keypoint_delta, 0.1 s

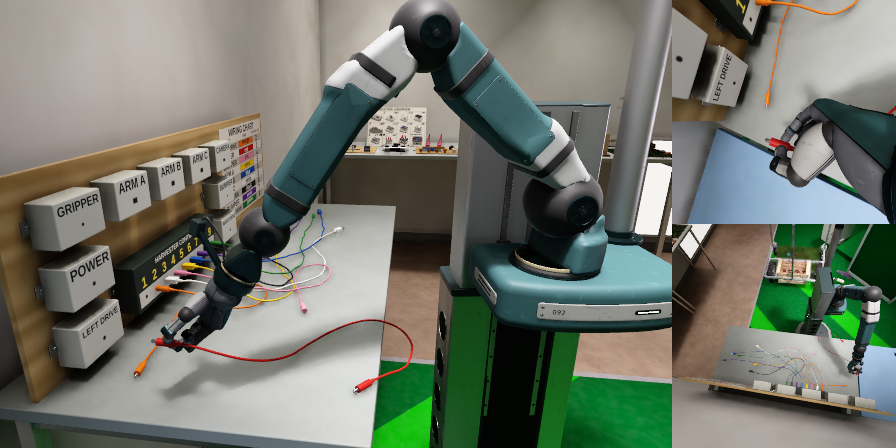R -265 392 605, -69 45 -57, -2 77 63, 1, tips 18 34 106, 19 57 108, 6 44 66. Base. Camera 491, 0 31 95, 100 1 0

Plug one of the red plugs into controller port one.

R500500503500502502500496496t501503499i501497499m500500500 B471500500
